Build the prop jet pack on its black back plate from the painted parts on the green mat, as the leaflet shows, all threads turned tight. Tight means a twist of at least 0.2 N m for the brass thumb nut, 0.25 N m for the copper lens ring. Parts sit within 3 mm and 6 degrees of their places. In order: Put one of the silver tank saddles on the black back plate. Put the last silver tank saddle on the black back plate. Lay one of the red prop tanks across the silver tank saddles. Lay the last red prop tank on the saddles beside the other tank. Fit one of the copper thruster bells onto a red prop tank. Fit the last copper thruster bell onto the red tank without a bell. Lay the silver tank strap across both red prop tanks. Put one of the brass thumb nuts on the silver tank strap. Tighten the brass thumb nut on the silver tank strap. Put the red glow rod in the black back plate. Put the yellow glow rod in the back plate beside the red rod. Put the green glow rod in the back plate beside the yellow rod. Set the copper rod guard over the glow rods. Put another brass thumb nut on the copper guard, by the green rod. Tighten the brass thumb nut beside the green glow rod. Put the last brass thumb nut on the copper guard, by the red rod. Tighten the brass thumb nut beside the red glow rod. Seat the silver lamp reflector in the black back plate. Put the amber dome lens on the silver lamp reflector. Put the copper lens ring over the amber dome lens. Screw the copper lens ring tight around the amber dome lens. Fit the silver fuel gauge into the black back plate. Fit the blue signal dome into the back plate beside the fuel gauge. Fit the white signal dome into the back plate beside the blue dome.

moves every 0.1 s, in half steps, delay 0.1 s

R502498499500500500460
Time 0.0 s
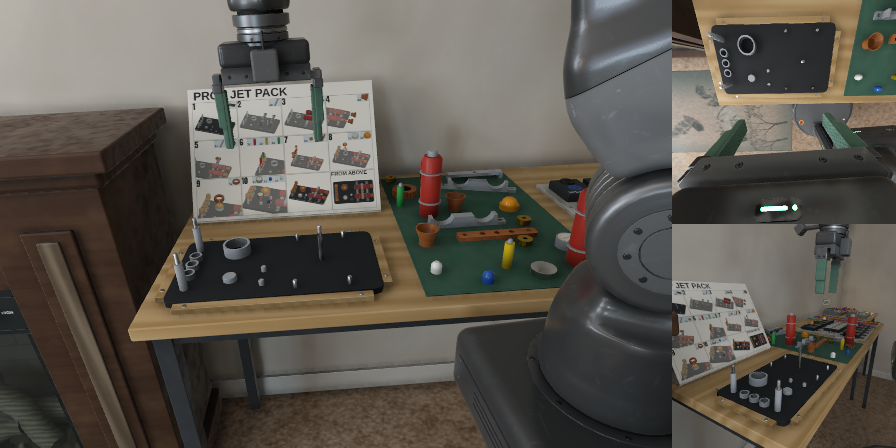C527 R478545397500600500599500513110e542443345

R514496508500498500460
R533494517500496500460
R552504529500488500500
R565520539500476500460
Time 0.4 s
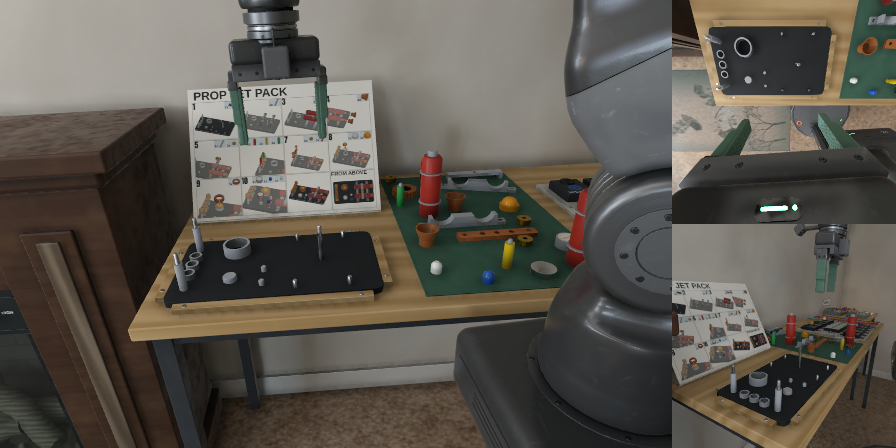C527 R483545399500600500599500515086e544443346

R569532544500468500460
R568538542500466500474
R567540540500466500500
R565540539502464499500
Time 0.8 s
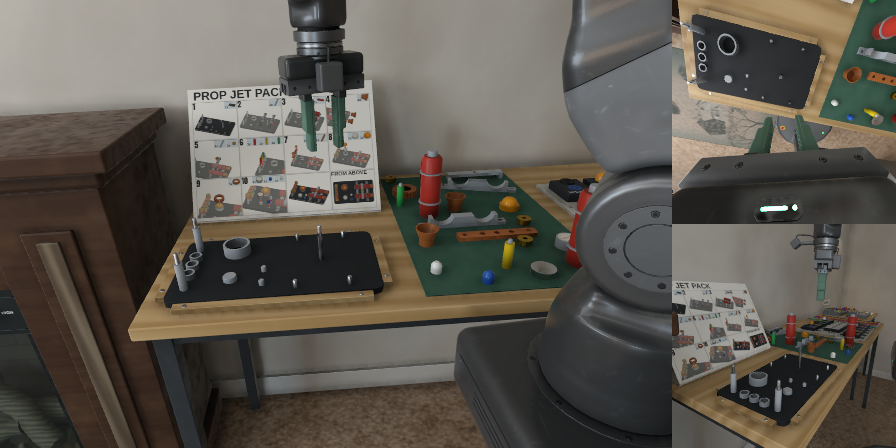C527 R497552409500600499592500538031e546442349

R565540539502464499500
R565538539500464500500
R565538539500464500500
R564540537502464499500
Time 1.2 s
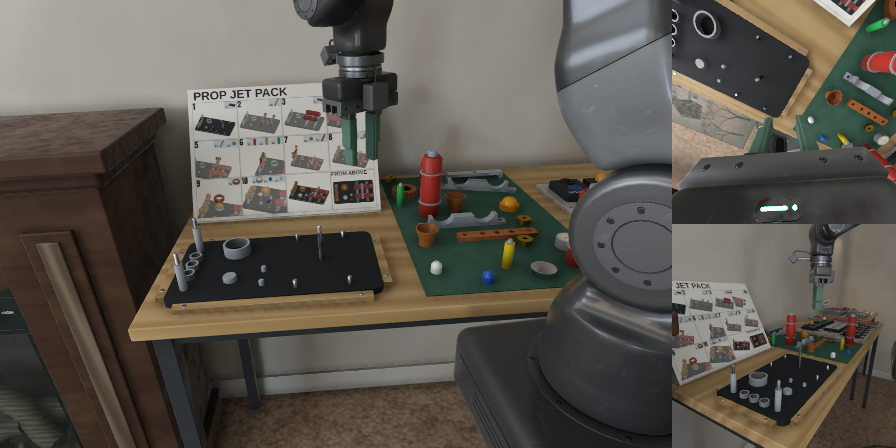C527 R509560417500600499581501559031e547444355

R564540537502464499500
R565540539502464499500
R565540539500464500500
R564540537500464500500
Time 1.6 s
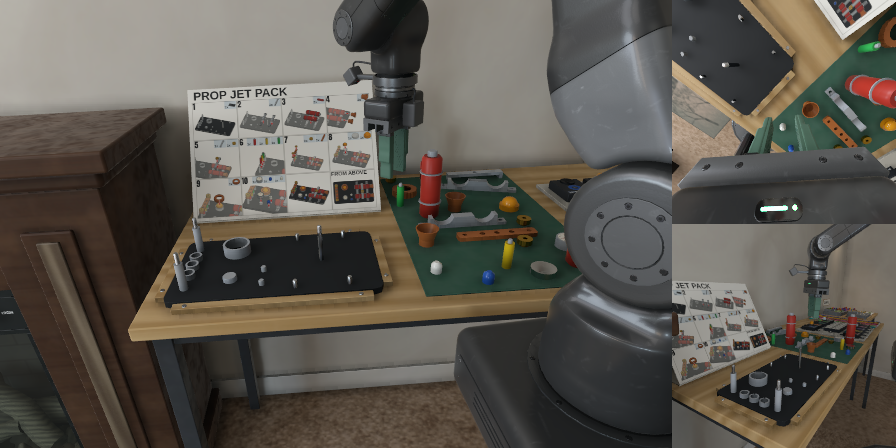C527 R523569426500600500561500579031e547446364

R563540540502464499500
R563540540502464499500
R564540537502464499500
R564538537502464499500
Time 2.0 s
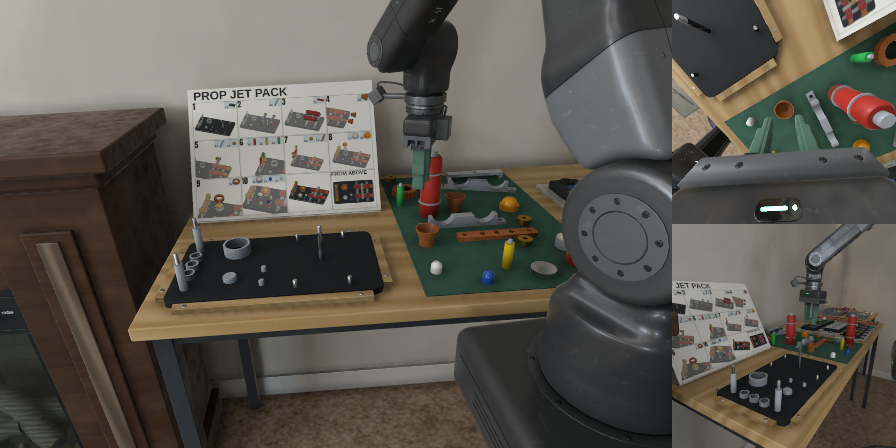C527 R538579436500600500534500594031e548450375

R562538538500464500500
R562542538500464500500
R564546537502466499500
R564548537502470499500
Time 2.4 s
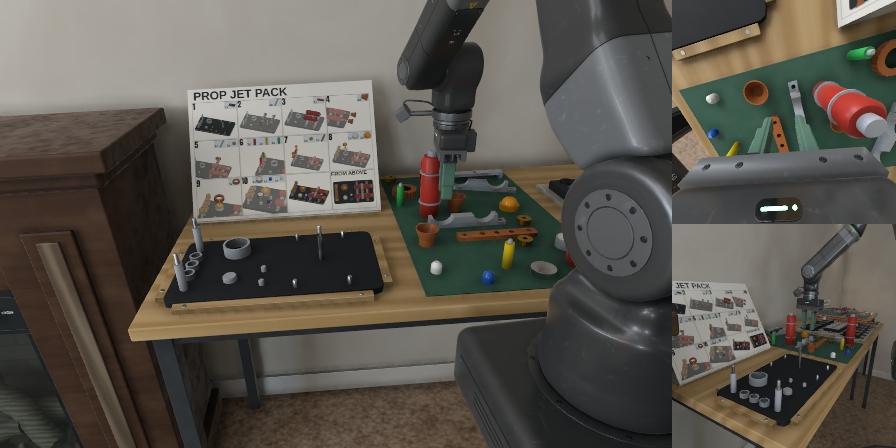C527 R552589445499600500507501600031e552456387

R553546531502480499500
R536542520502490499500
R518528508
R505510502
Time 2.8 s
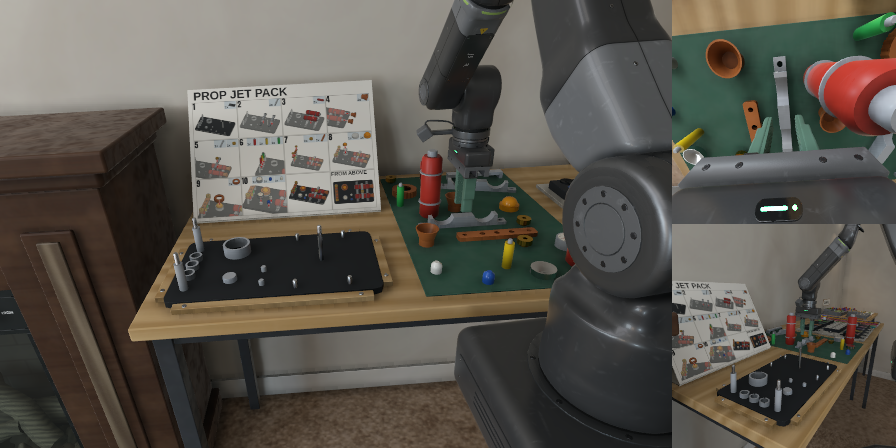C527 R562599451499600500494500600031e556463398

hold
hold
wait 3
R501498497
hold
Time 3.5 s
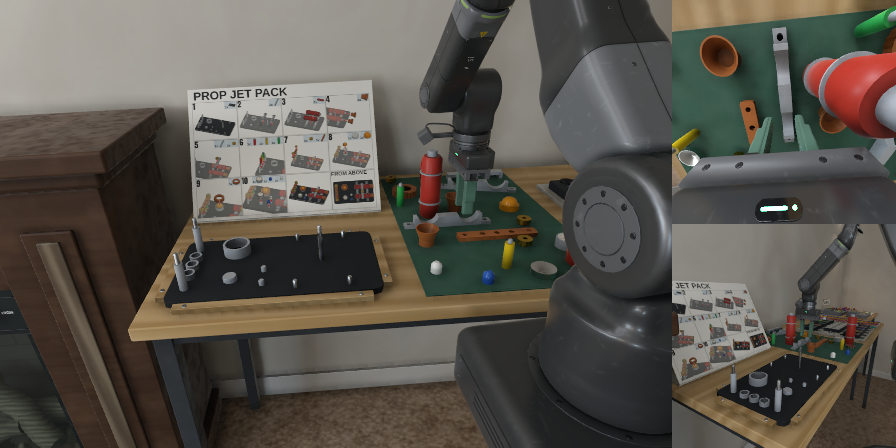C527 R562599451500600500495500600031e556464400

hold
R499498498499500503500
R493498498498500516500
R486498501498500529500
R484498502499500535500
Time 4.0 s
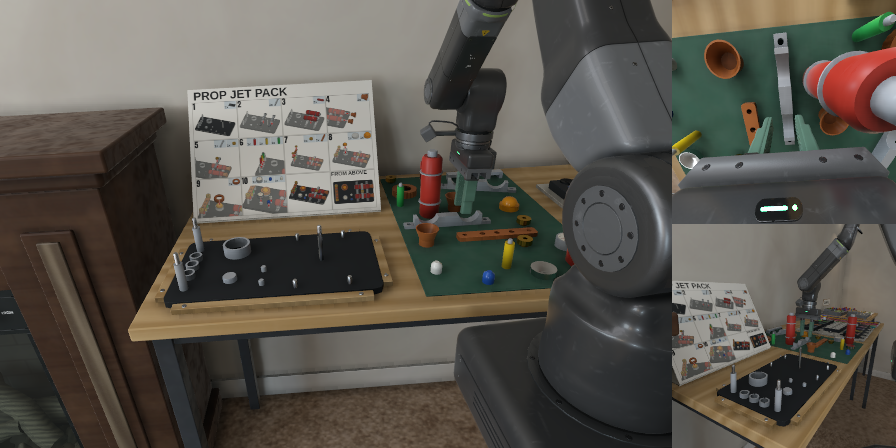C527 R561599451492600499495500600031e557464400

R484498502499498537500
R483498500497498537500
R484496502498500533500
R490498502500500522500
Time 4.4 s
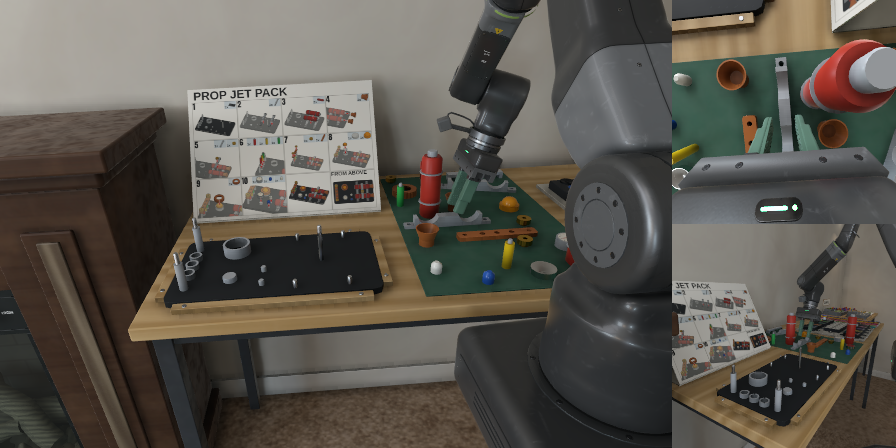C527 R558599452465594498494500600031e565465403

hold
hold
hold
R492516497
R483534496498500501500
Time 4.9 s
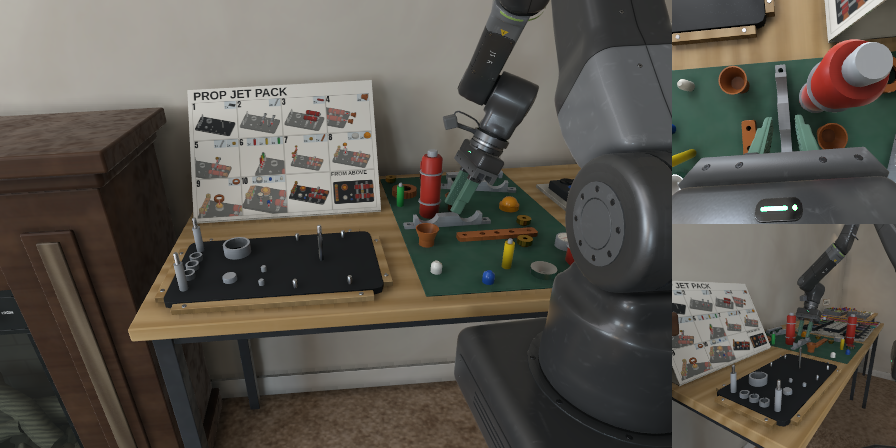C527 R557599452459591498494500600031e568467404

R481536497
R489524498
R495512498
hold
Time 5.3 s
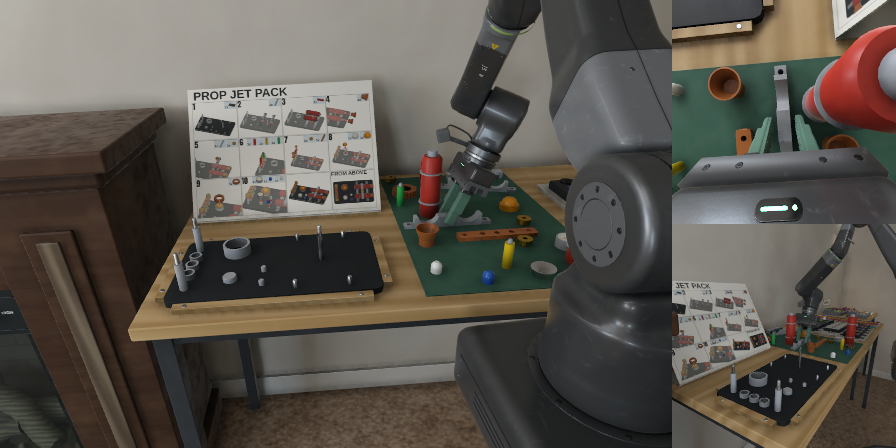C527 R553606452459591497494501600031e566471408

hold
hold
R499498498502500499469
hold
R501498497500500500500
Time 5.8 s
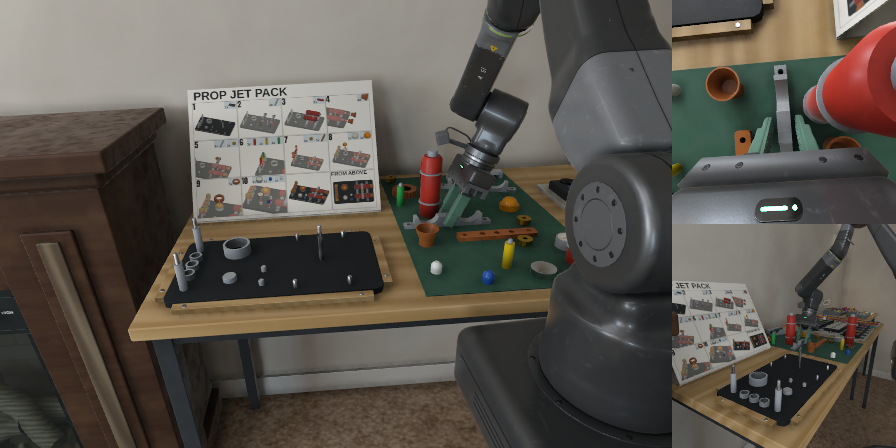C527 R553606452459591497494500600031e566471409

hold
hold
hold
R499488498
R499468498
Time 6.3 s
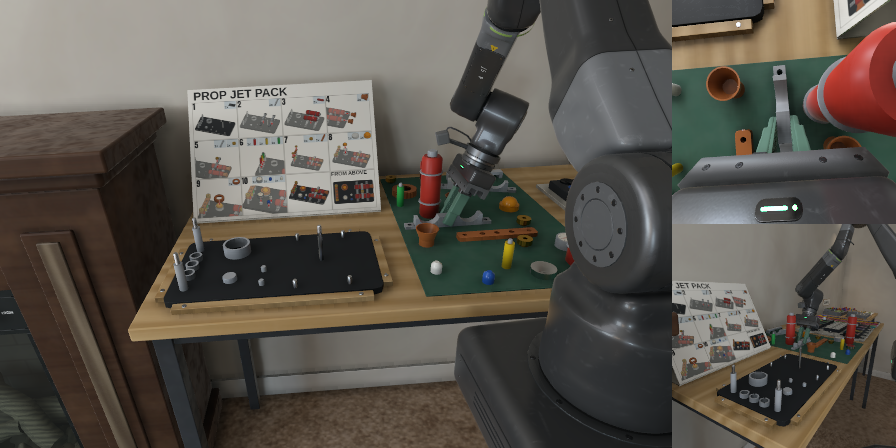C527 R553606452459591497494500600017e566471409

R492446490499494498500
R483430479500482496500
R474434467504474494500
R465450456504470494500
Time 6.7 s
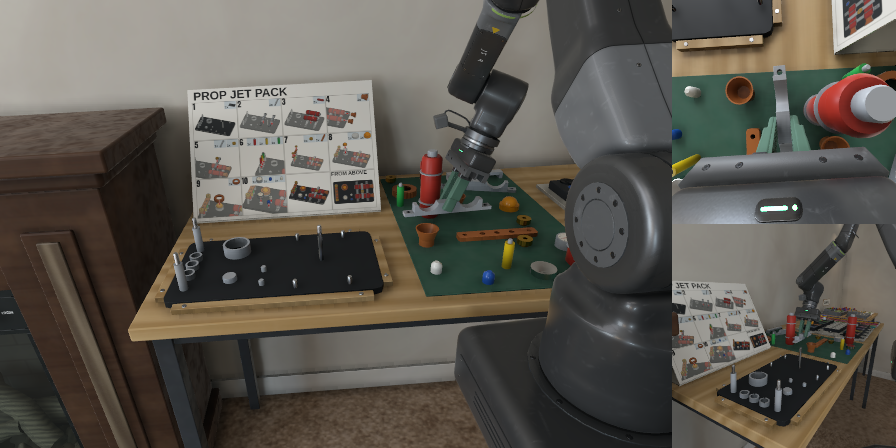C527 R552596450461592495488500599017e564464401

R456466448504466494500
R452478448503464492500
R448486449502464493500
R442488456500464496500
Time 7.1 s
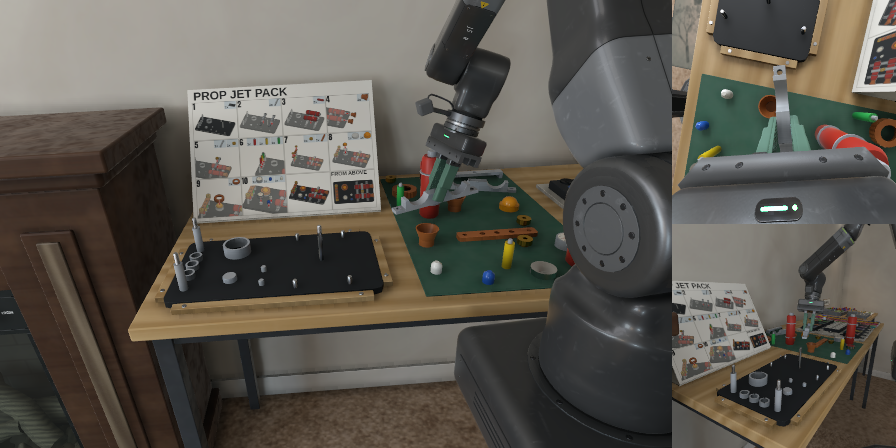C527 R543588439468594489463498593017e558457391

R440486461501466497500
R437486465501466497500
R434486468501464497500
R433486472499464498500
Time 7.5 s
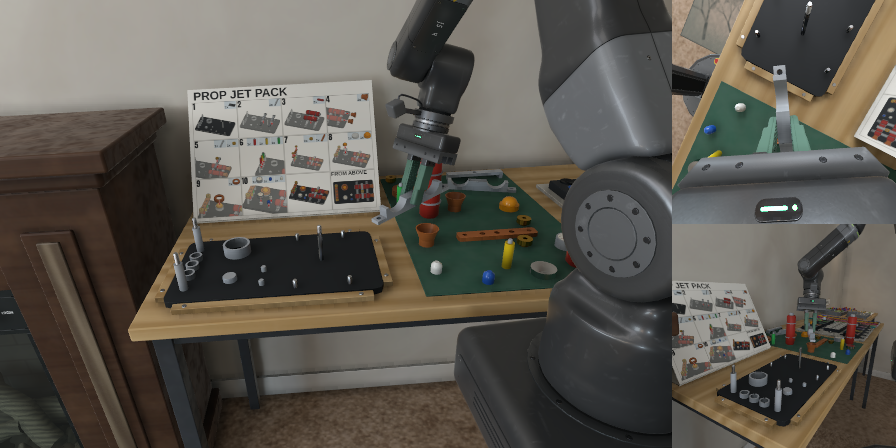C527 R530585431475595482440499580017e549455385

R435486476499464498500
R434486479497466499500
R432486479497466499500
R431486482497464499500
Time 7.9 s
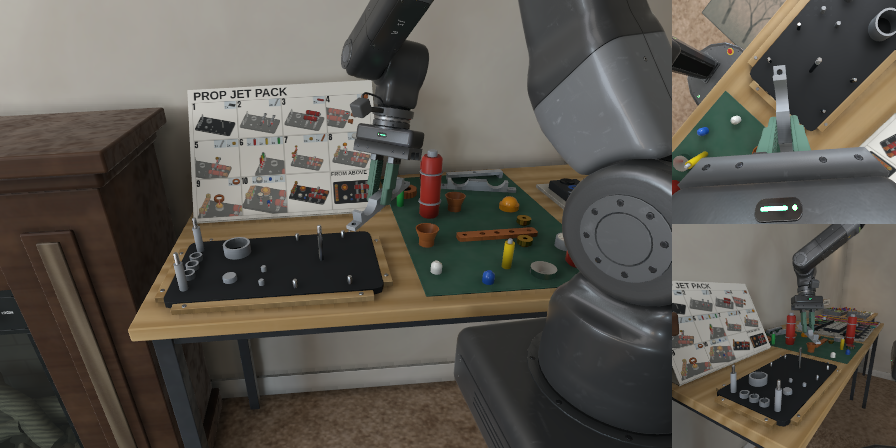C527 R517583426482596477422501563017e541455381

R431488482496464501500
R431490482494466502500
R433496483494466502500
R433502483494464502500
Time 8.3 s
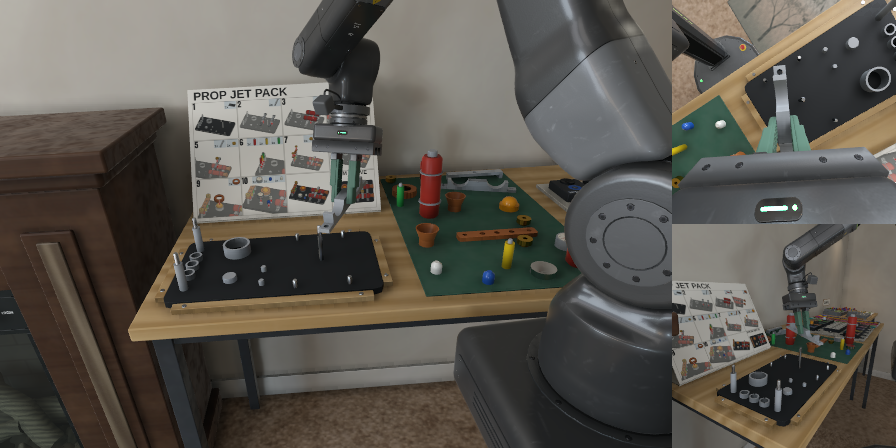C527 R499580421491595469407503537017e531458380

R435514482493466503500
R440528483493466505500
R450546487493468505500
R464562490493472505500
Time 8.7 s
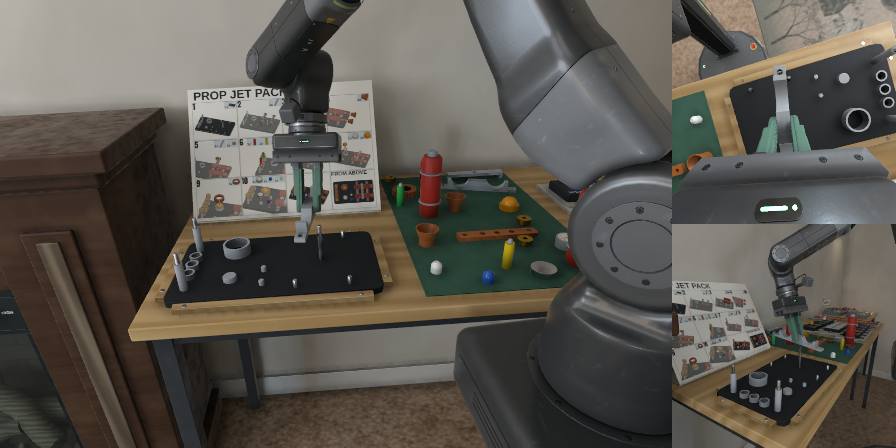C527 R484583418498593463401502510017e520464382

R478566494495480504500
R492556495496490501500
R499534496
R502512499
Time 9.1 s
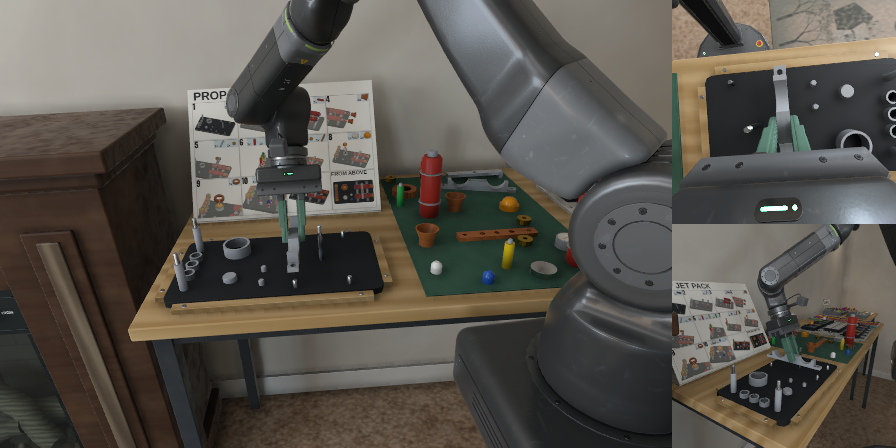C527 R479597416503591459400500494017e511475387

R502500499
hold
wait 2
R504498499
hold
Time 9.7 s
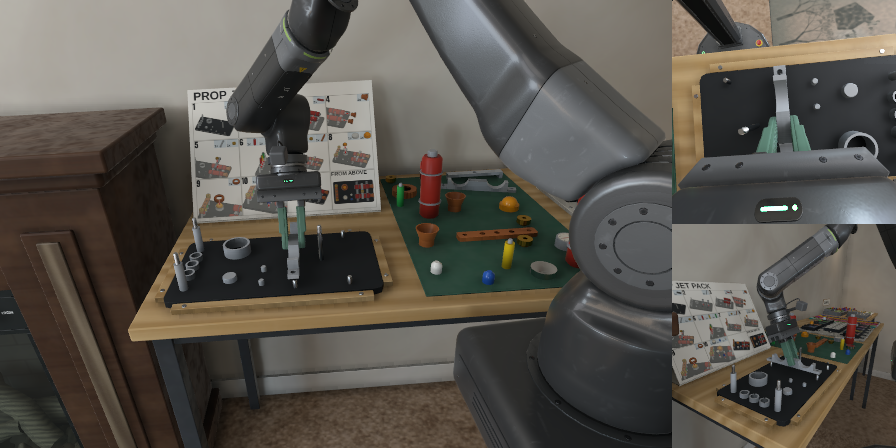C527 R478599416503591459400501494017e510476388

R504498499
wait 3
R503502497
R503506497
R503510497
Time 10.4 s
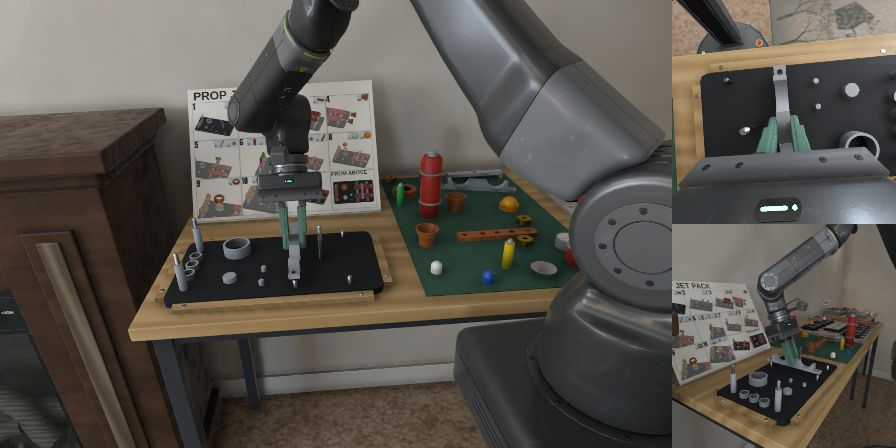C527 R479599416503591459400501494017e510476388

R503510497
R501510497
R502510499
R502510499
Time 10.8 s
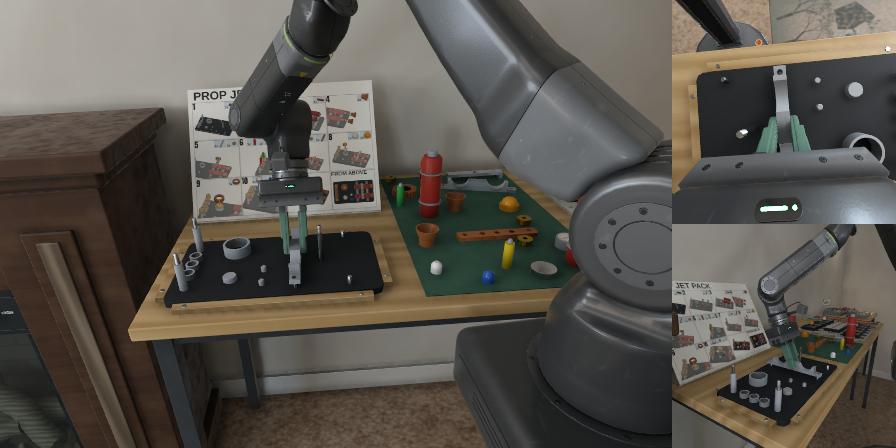C527 R479602416503591459400500495017e509477388

R501508497
R501508497
hold
R502500499501500502500
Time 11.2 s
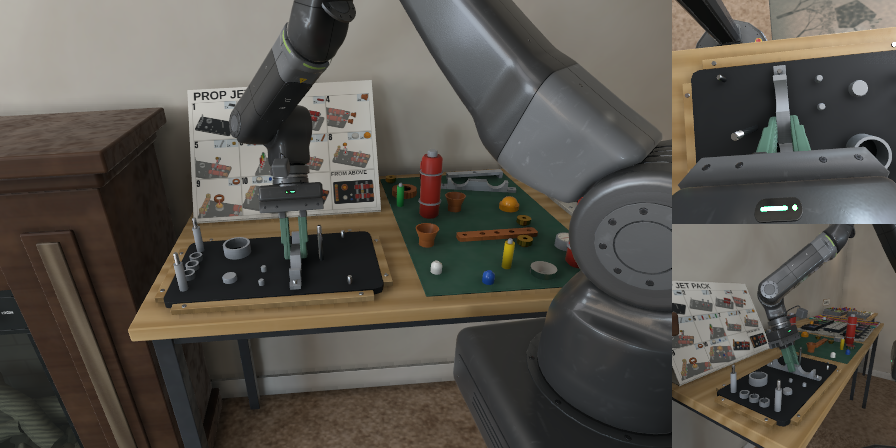C527 R479604416503591459400501495017e508479389

hold
hold
R502500499500500500514
hold
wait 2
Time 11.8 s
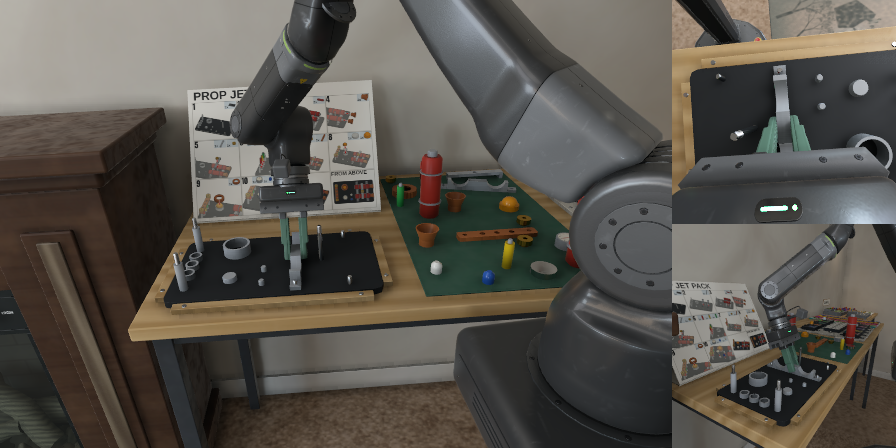C527 R479604416502591459400500495017e509479389

hold
hold
R503484503
R503460514
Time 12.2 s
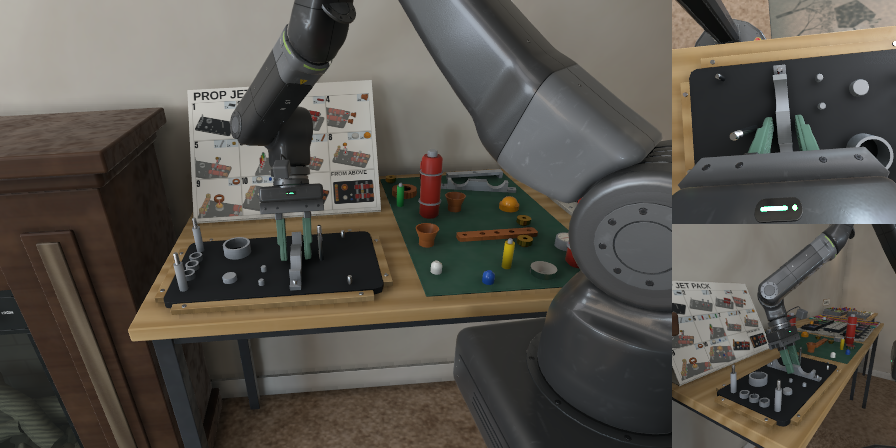C527 R479604416502591459400500495031e509479389

R516448535502504499500
R540452558504512494500
R556460571505522492500
R557472568506530489500
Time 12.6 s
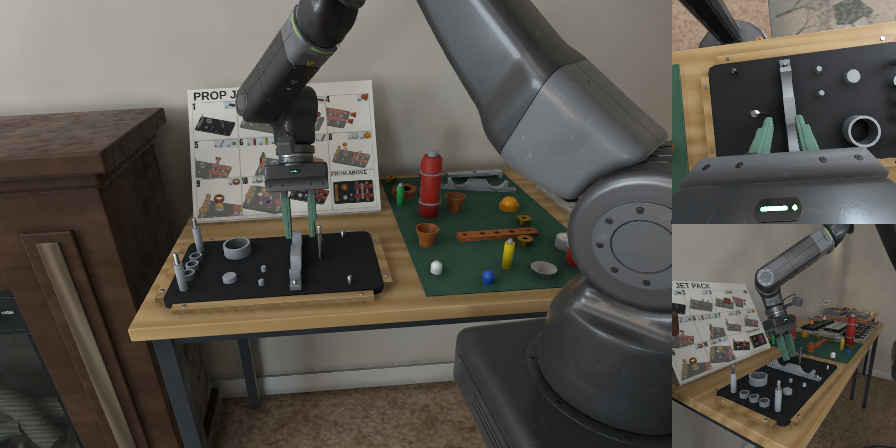C527 R483595424502592460400502499031e514475390

R556482562509532486500
R553486559509534486500
R555486558508534488500
R556486560508534488500
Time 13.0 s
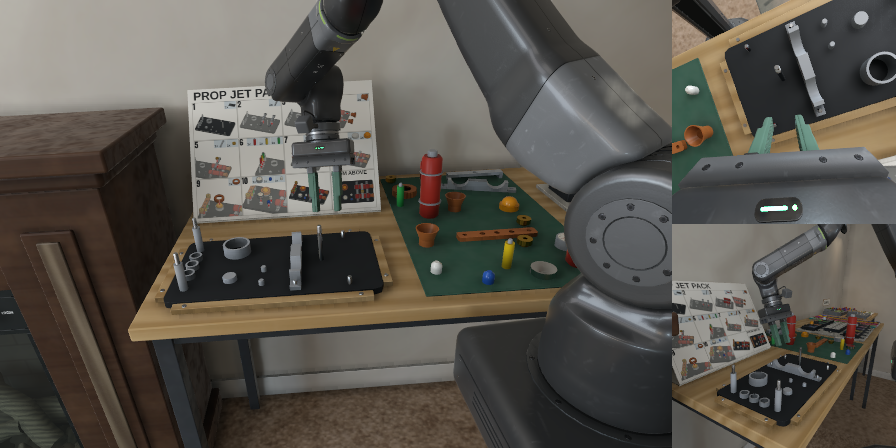C527 R493591437502594465402510520031e522474395

R555488558511534489500
R559490557511534489500
R560490554509534490500
R560492554509536490500
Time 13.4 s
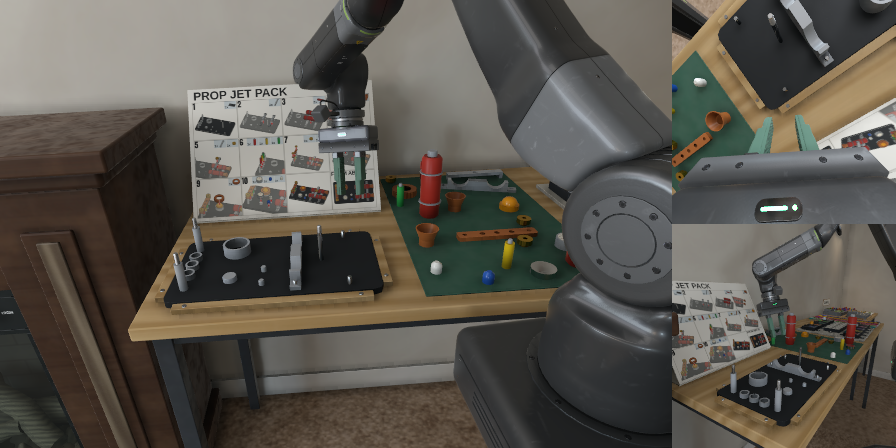C527 R507588452501596471414516548031e528473400

R562494553509536490500
R565496550510534492500
R566498547510534492500
R567498545508536493500
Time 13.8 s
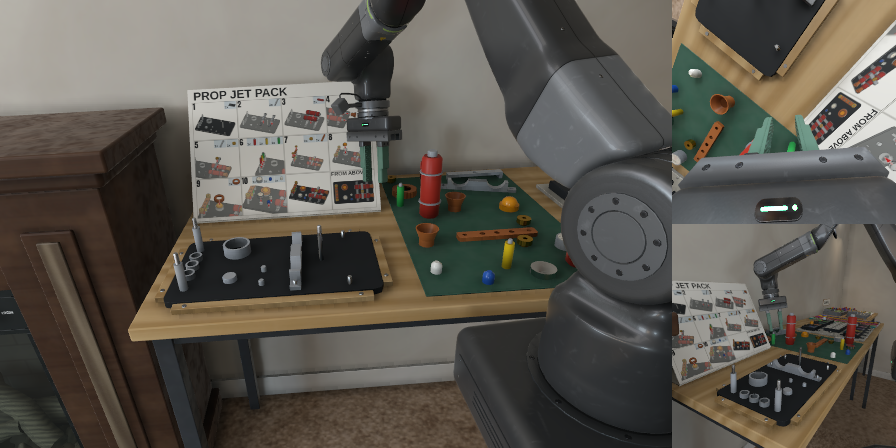C527 R520587464501597478431517571031e535474404

R569500544508536493500
R570502541509536494500
R571504539509536494500
R572506536509536494500
